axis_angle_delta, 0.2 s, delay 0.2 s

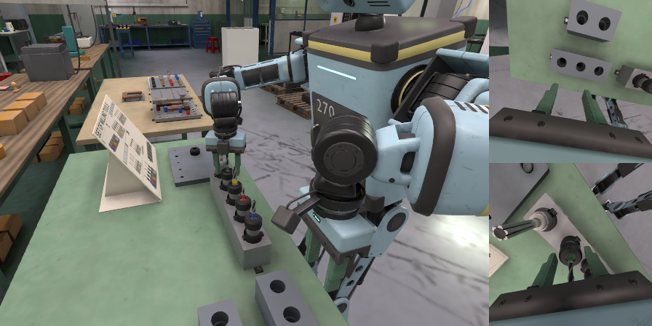R 397 -77 972, -2 -1 -100, -88 48 2, 51. L 378 401 1058, 0 0 -100, -1 -100 0, 46. Base. Camera 592 655 1413, -28 -83 -48, -95 32 1

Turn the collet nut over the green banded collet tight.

right position: 0.0 0.0 0.1; rotation: 0.01 0.01 1.00 39.3; gripper: 1.1
left position: 0.0 0.0 0.0; rotation: 0.67 -0.74 -0.05 0.1
base: 0.0 0.0 0.0
